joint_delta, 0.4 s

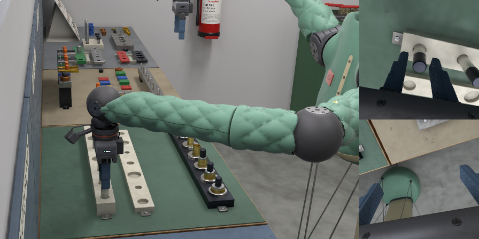R joints -19 124 27 117 -59 79 -142, 623 -400 305, 0 0 -100, 0 -100 0, 110. L joints 93 47 -94 81 -88 88 -141, 910 367 85, 0 0 -100, 9 -100 0, 31. Torso joints 600. Base. Camera 922 1613 737, -15 -92 -36, -99 14 5

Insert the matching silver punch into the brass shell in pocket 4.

L500500500501500501501478 B500500500
